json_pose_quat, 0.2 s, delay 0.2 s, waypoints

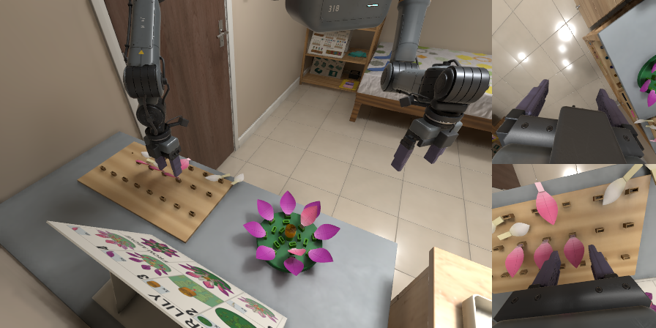R 232 -647 890, 0 0 -100, 70 71 0, 54. L 501 -4 991, 0 0 -100, 0 -100 0, 94. Base. Camera 847 -549 1421, -72 18 -67, 26 97 -2
{"right": {"position": [0.232, -0.647, 0.890], "rotation": [0.001, 0.380, 0.925, 0.000], "gripper": 0.054}, "left": {"position": [0.501, -0.004, 0.991], "rotation": [0.000, 1.000, 0.000, 0.000], "gripper": 0.094}, "base": [0.000, 0.000, 0.000]}

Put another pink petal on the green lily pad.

{"right": {"position": [0.232, -0.647, 0.864], "rotation": [-0.001, 0.380, 0.925, 0.000], "gripper": 0.051}}
